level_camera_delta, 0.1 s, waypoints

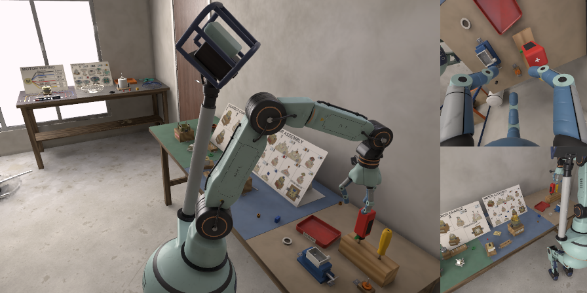R 473 591 799, 2 100 -1, 87 -2 -49, 59, tips 0 -37 147, 32 18 147, -32 19 146. Base. Camera 865, 0 43 90, 100 -1 0

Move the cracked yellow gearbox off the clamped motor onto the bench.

R470500490502532501501i500500499m500500500 B500500500
